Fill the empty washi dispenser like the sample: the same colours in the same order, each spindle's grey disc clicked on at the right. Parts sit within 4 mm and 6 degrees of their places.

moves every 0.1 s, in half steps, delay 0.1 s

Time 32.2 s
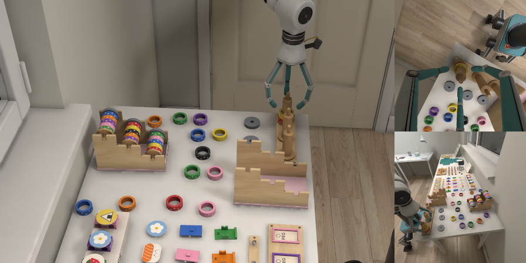C540 R560753589499600500487500401065t500461700i534519699m466519699e625648641

R384472477498520499500
R374506474498518499500
R372528473500516500500
R374540474502516501500
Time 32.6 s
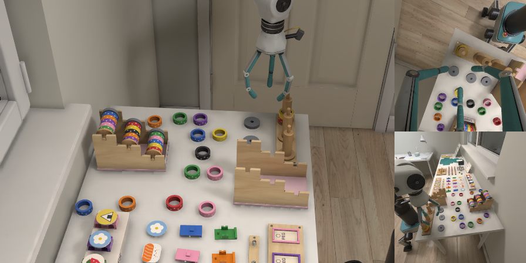C540 R546745587500600500478500403066t500461700i534519699m466520699e612656641

R374546474502516501500
R375550475502516501500
R375550475502514501500
R377550474502514501500
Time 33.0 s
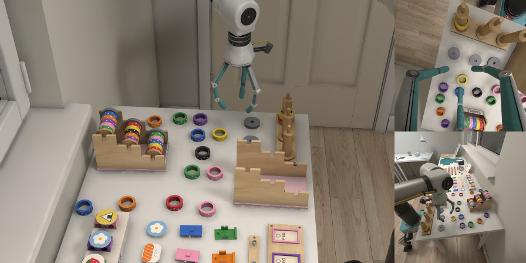C540 R523753583501600500468500405066t500461700i534519699m466520699e593668635

R377550474500514503500e404550442
R394554477500514503500
R419558484500514503500
R452556491
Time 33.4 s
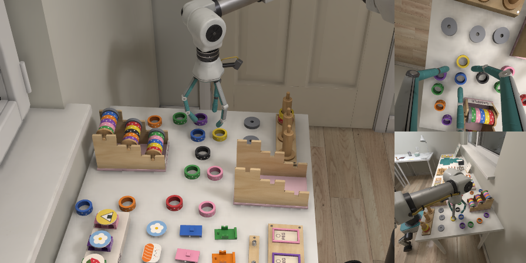C540 R502762579501600500460500408066t500461700i534519699m466520699e577677626

R478546496
R494530498
R501514498
R502504497
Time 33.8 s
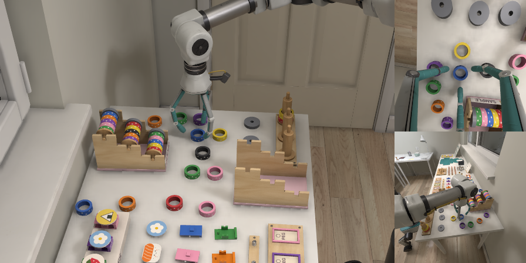C540 R496770578500600500457500410066t500461700i534519699m466520699e572681622

R502500497
hold
hold
R504510498t500503500i498499500m502499500
R504522498t500509500i493496500m507496500
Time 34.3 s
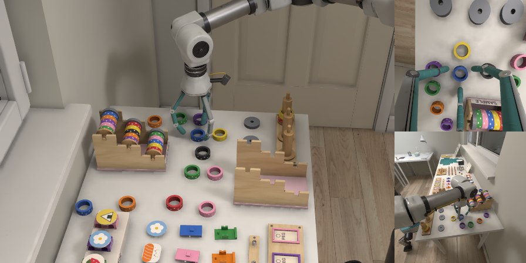C540 R496772578500600500457500410066t500461700i534519699m466520699e572681622

R504524498t500512500i490494500m510494500
Rt500512500i490494500m510494500
R501504498500502500500t500505500i491495500m510494500
Rt500505500i496498500m504498500
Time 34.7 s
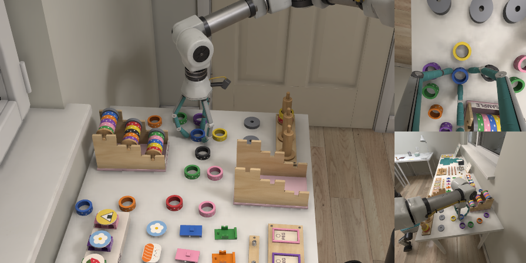C540 R496775578500600500457500410043t500473700i525514699m475515699e572682622

R501496498t500504499i496498499m503498499
R502492497t500513496i487493496m513493496
R504476498t500519493i477487491m523487491
R506454499500498500500t500521493i474484490m526485490
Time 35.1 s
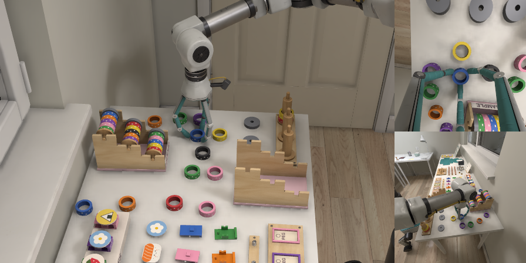C540 R496775578500600500456500410038t500476699i522513699m477513699e572682621

R525428504500494500500t500519494m526484490
R551412506500488500500
R583412513500486500500
R606422516500484500500
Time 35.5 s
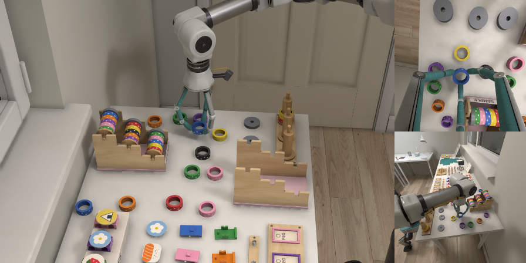C540 R499766578500600500458500409036t500478698i522513699m478514699e574679624

R621434519501484498500
R625440520501482498500
R627440519500482497500
R627440519498482499500
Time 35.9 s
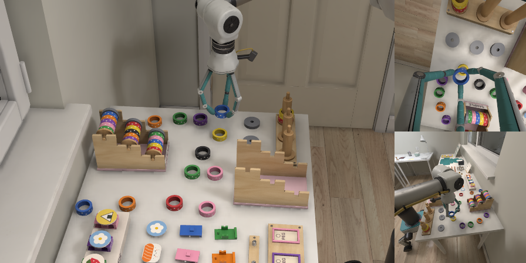C540 R517755581500600500467500406036t500478698i522513699m478514699e588670633

R627440519498484499500
R625440520501484498500
R627440519501484498500
R625444518500484497500e625430515
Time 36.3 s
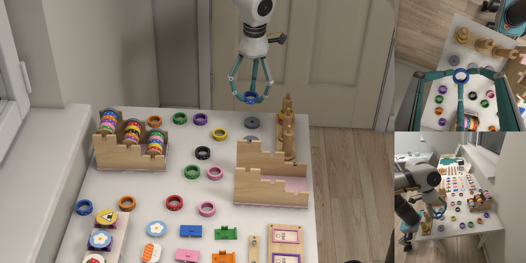C540 R537745585499600500476500403036t500478698i522513699m478514699e606659640

R621462517500482497500e621434507
R611484517500482497500e613442501
R579520512500486497500e572462497
R544546506498492499500
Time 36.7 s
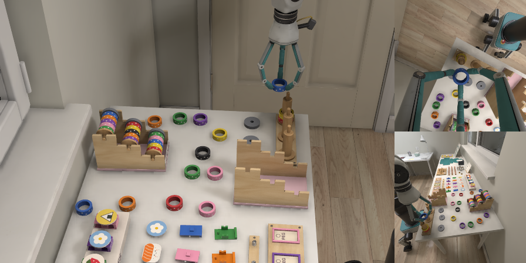C540 R556739588500600500486500401036t500478698i522513699m478514699e625648641

R516554499t500518495i474485490
R503544500500498500500
R501524498
hold
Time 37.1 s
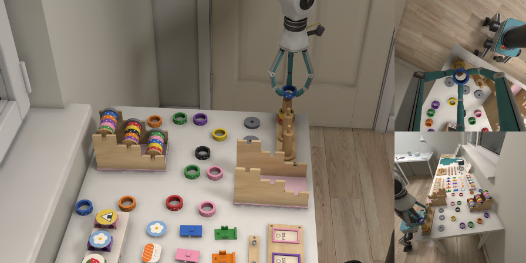C540 R561745589500600500489500401036t500478698i522513699m478514699e628647641

hold
hold
hold
R502510501
R499524504
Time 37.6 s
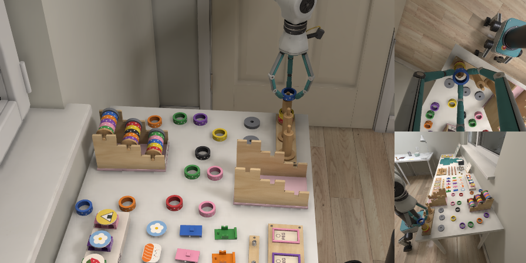C540 R562748589500600500490500401036t500478698i522513699m478514699e628647641

R499550504
R500566503
R503566500
R504550498
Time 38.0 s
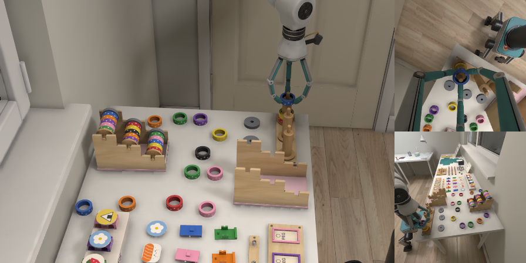C540 R561754590500600500490500401036t500478698i522513699m478514699e625648641

R502528497
hold
hold
hold
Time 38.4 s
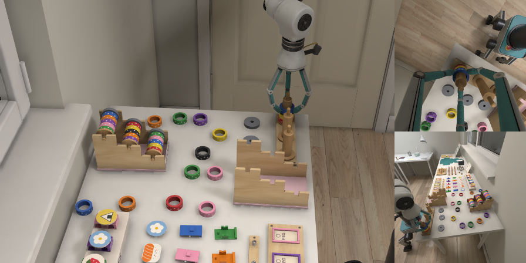C540 R561761590500600500490500401036t500478698i522513699m478514699e623650641

hold
R501502498t500509498i486492496m513492496
R501504498t500499500i500500501m500500501
R501506498i501500500m499500500
Rt500499500i501501500m499501500
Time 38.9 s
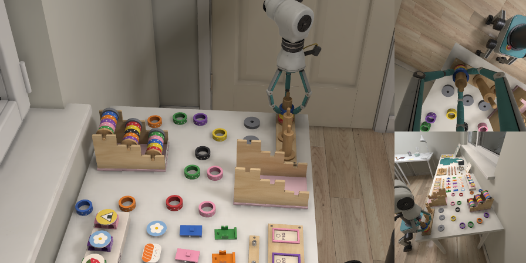C540 R561762590500600500490500401039t500476699i523514700m477514700e622650641

R502498497t500499499i501501499m499501499
R502492497t500498500i502501500m498501500
R502472497t500490500i507504500m493504500
R501446498t500487501i510505500m490505500
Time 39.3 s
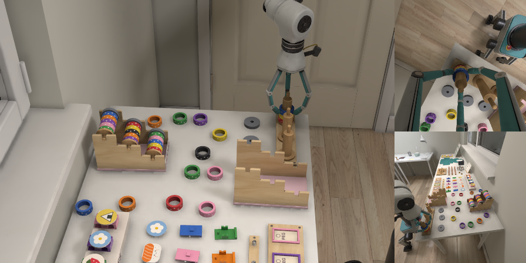C540 R561762590500600500490500401043t500474698i525515699m475515699e622650641

R498410493500498500500t500489501i508504500m492504500
R487386485500496500500e526490499
R462394458500492500500e477518500
R434416432500492500500t500499500e423548499
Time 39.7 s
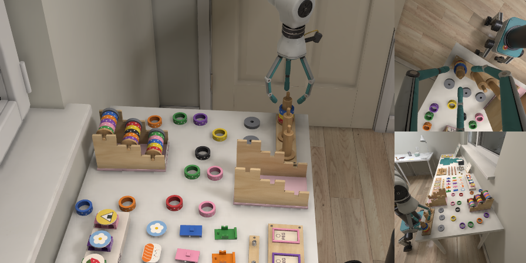C540 R560748589500600500491500400065t500461700i533520699m466520699e626647641

R411448409500490500500
R399468398500490500500
R397478394500490500500
R396482393500490500500
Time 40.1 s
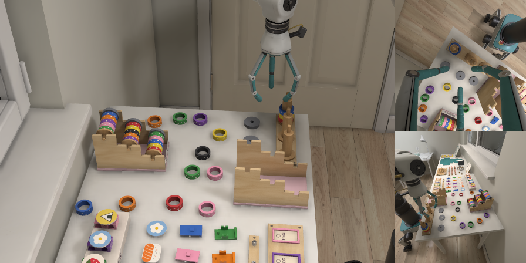C540 R546739575500600500496500400065t500461700i534520699m466520699e609657640

R396482393500490500500
R396482393500490500500
R397482394502490501500e365544420
R397484394500490503500
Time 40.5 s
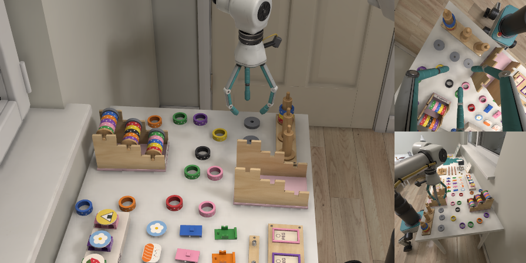C540 R528737558501600500502500400066t500461700i534520699m466520699e583670631

R399494395500490503500
R402510400500490503500
R427552424500490503500
R455594450500492503500
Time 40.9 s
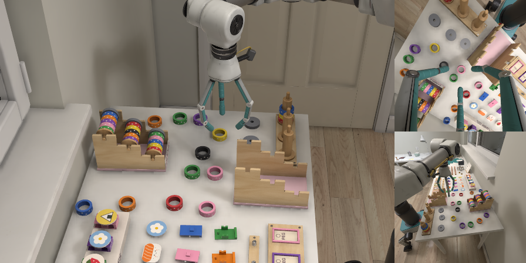C540 R511737542501600500508500400066t500461700i534520699m466520699e563675616

R481626478
R494638491
R500630497
R502612497
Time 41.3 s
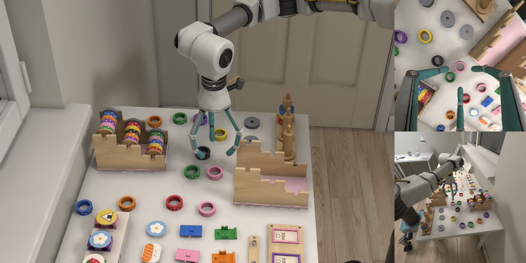C540 R507757537500600500510500401066t500461700i534520699m466520699e559683610

R504582498
R503554500
R503528500500500500500
hold
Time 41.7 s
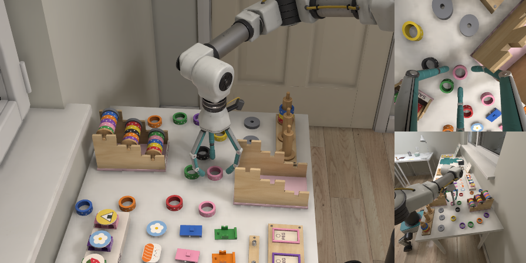C540 R507770537500600500510500401066t500461700i534520699m466520699e560689609

hold
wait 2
R503510500t500506500i495497500m504497500
R503522500t500511500i491494500m509494500
R504524501t500512500i490494500m510494500
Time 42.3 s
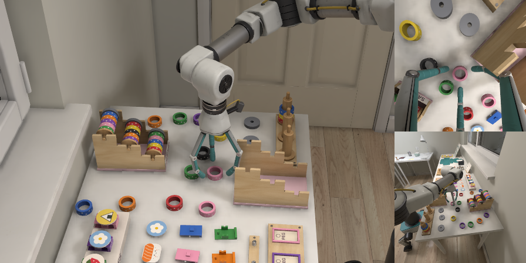C540 R507772537500600500511500401064t500462700i533519699m467519699e560690608

R503516500t500512500i490494500m510494500
Rt500503500i497499500m503499500
Rt500508498i489494497m511494497
R502498497t500515495i480488493m520488493
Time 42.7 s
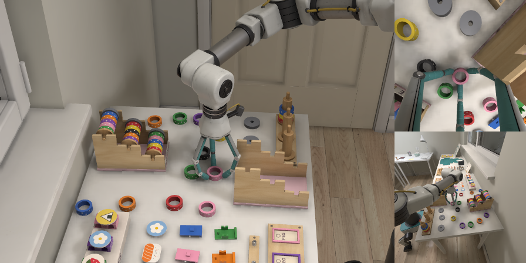C540 R507775538500600500510500401041t500474700i523513700m476514699e561691608

R502492497t500520493i474485490m526485490e499492504
R504474498m525486491
R503448500
R500414500t500517495i476484491
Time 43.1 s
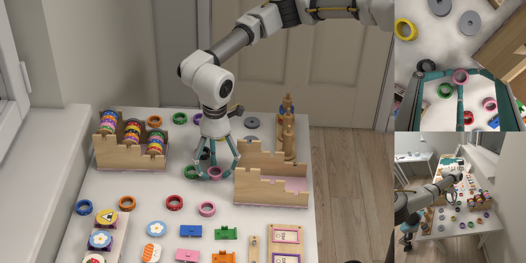C540 R508774537500600500511500401037t500477698i521513699m477513699e560690608

R501384498m525485491
R502364497
R507358500
R521368516
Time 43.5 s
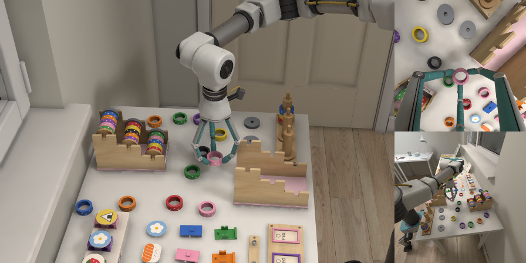C540 R507761538500600500510500401037t500477698i522513699m477513699e559684610

R542386537
R567420564
R588450582
R598474592
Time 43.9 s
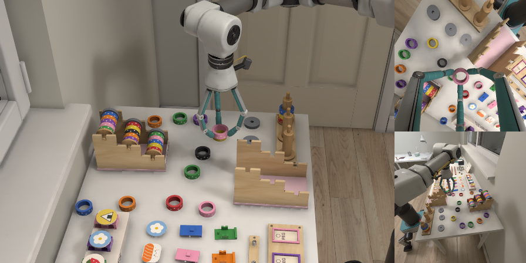C540 R512740542500600500510500401037t500477698i522513699m477513699e563677615

R603486596m526486490
R604490597
R606490596
R606490596
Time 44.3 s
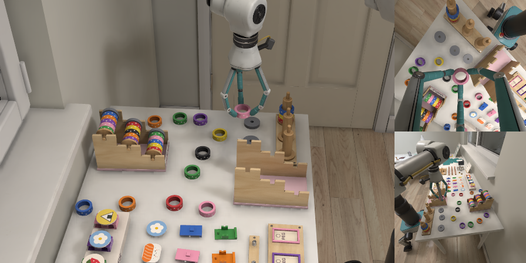C540 R528736558499600500510500401037t500477698i522513699m478513699e581671629

R606490596
R604490597
R603494596e668414530
R599506591e662418515
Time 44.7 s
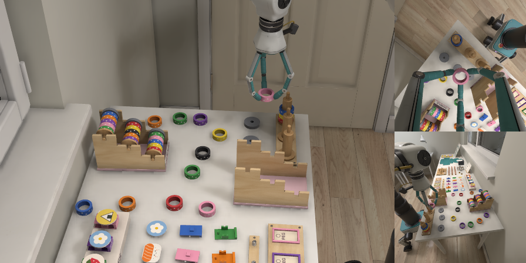C540 R545735574500600500511500401037t500477698i522513699m478514699e605659639

R591524582i474485490m525486491e646430503
R565546557
R537562531
R514560508
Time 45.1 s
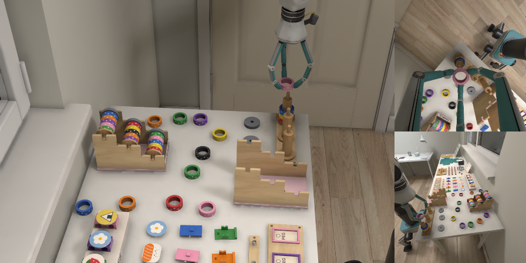C540 R560738588500600500510500401037t500477698i522513699m478514699e629647641

R502548501
R501526498
hold
hold
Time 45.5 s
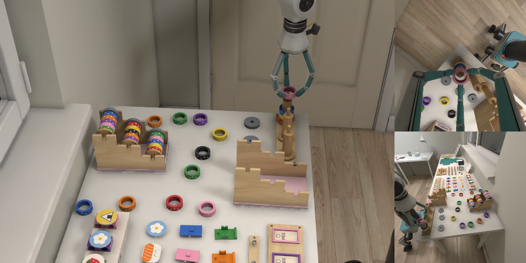C540 R561747589500600500511500401037t500477698i522513699m478513699e628647641

hold
hold
R501508498
R498520499
R498538499
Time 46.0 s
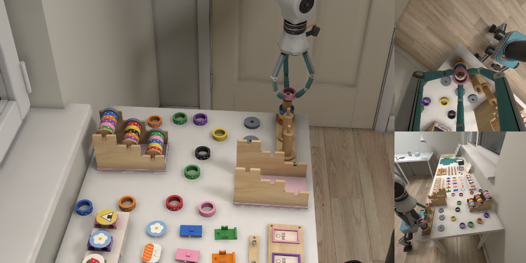C540 R561748589500600500511500401037t500477698i522513699m478513699e628647641

R500548500
R501546498
R501534498
R502520497
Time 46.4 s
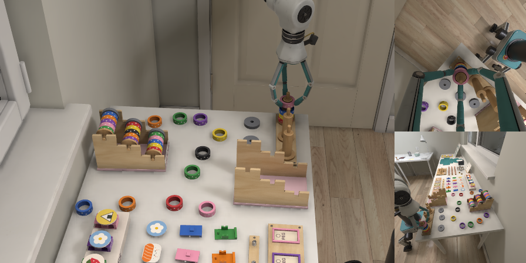C540 R561756590500600500511500401037t500477698i522513699m478513699e625648641

hold
Rt500516496
hold
hold
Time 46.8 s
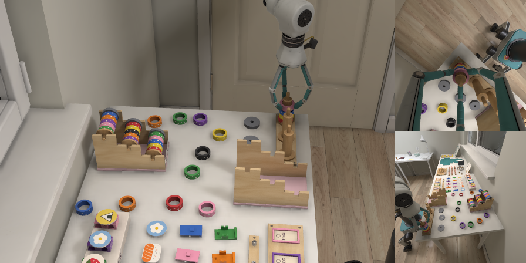C540 R561758590500600500511500401037t500476698i522513699m478513699e624649641

R501500498t500508498i487492496m513493496
R501504498t500501500i500501500m500501500
Rt500499500i501501500m499501500
Rt500499500i501501500m499501500
Rt500498500i501500500m499500500
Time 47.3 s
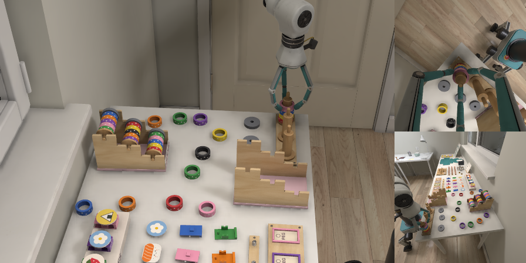C540 R561758590500600500511500401040t500475699i523514699m476515699e623649641

R503492500t500498500i502501500m498501500
R503474500t500491500i508504500m493504500
R501450498500496500500t500488500i510505500m491505500
R494424498500484500500
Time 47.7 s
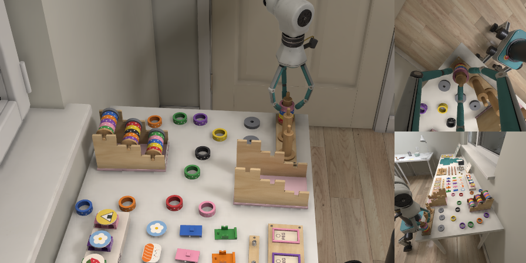C540 R561757590500600500511500401052t500469699i528517699m472517699e624649641

R484410498500470500500e523494500
R463418502500460500500t500498501
R442436503500454500500m499500501
R412466506500452500500
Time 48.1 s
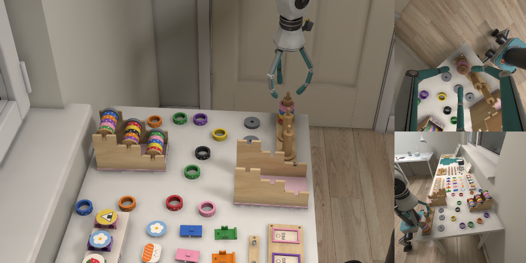C540 R557744590500600500526500403065t500461699i534520699m467520699e627648641

R388492508500450500500
R372516510500452500500
R366532511500456500500
R364542510502458501500
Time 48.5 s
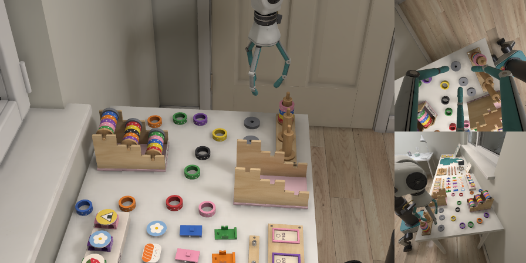C540 R542742592500600500549499413066t500461700i534520699m466520700e614654641

R364548510500456503500
R364550510500456503500
R365550512500456503500
R366550511500456503500
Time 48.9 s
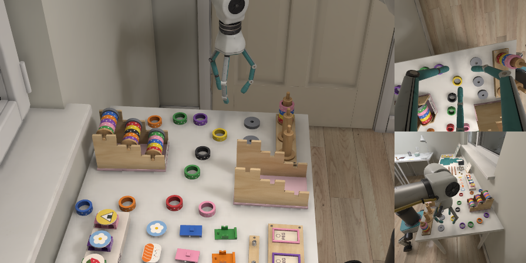C540 R517751594501600499571499429066t500461700i534520699m466520700e597665637

R365548512502456504500e400550446
R366550511502456504500e395546437
R370552512503456502500
R396556508502460504500
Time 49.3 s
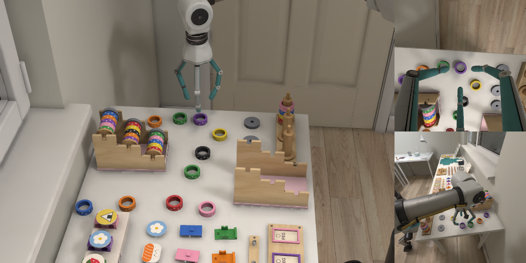C540 R495759596501600499586499449066t500461700i534520699m466520700e580674628

R426558504502466504500
R462552504502476504500
R484540501
R497524500
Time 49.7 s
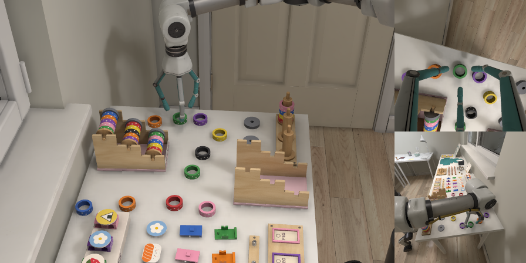C540 R482769597500600500594500465066t500461700i534520699m466520700e568679620

R501510498
hold
hold
R506510499500500500500t500503500i498499501m503498500
R509522502t500509500i493496501m508496500
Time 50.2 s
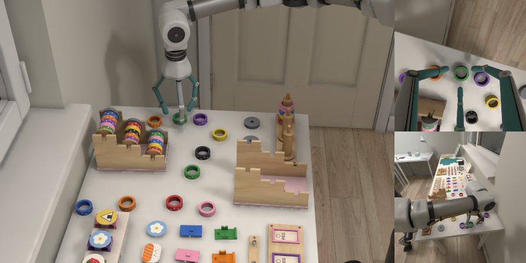C540 R482771597500600500594500466066t500461700i534520699m466520700e568681619

R509524502t500512500i490494500m511494500
Rt500513500i489494500m511494500
R503504500t500503499i497498499m503498499
Rt500509498i488493497m511493497
